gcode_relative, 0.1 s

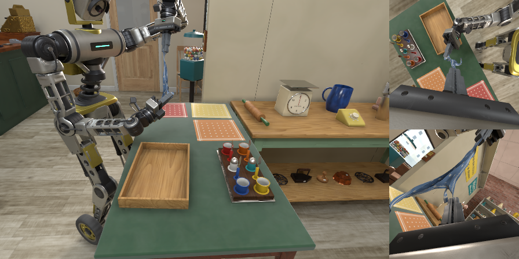R 426 47 240, 23 89 40, 36 -46 81, 2. L 373 98 423, 8 -32 -95, -98 17 -14, 2. Base. Camera 909 -700 543, -38 80 -46, 89 45 4

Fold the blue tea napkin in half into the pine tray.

T1 G91 G1 X-0.7 Y-1.0 Z-0.4 A-0.5 B-0.3 C-0.2 S0.0
T2 G91 G1 X-1.5 Y1.6 Z-1.8 A-0.3 B0.0 C0.0 S0.0
